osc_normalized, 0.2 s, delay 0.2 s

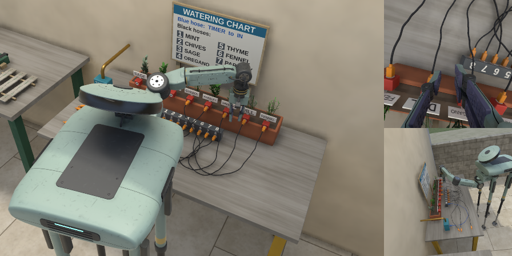R 674 -318 169, 1 0 -100, -7 100 -1, 26. Base. Camera -701 -386 1320, 72 14 -67, 25 -97 6

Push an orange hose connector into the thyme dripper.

[-0.007, 0.294, 0.002, 0.000, 0.001, 0.110, 0.56, 0.000, 0.000, 0.000]
